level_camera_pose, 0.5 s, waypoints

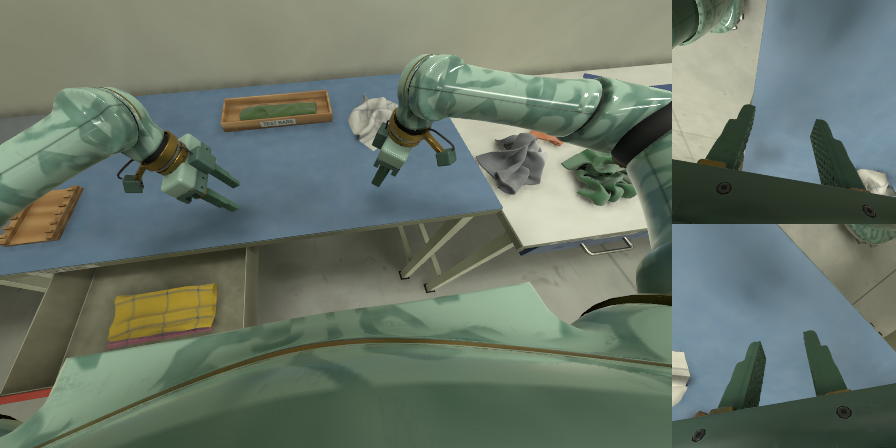R 103 396 342, -16 98 9, -44 1 -90, 36. L -222 390 281, 41 91 7, -18 0 98, 52. Base. Camera 1399, 0 88 47, 100 0 0
R526599335484598509456501410036 L445598320541591507482500598052 B500500500

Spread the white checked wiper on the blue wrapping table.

B560468500
